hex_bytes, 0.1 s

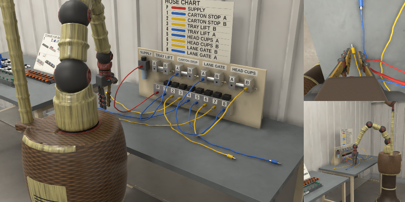R -268 733 1737, -6 100 6, 67 -1 74, 24. Base. Camera 805, -1 38 92, 100 2 0

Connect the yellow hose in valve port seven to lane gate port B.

7D17F487381780976CD08800800800
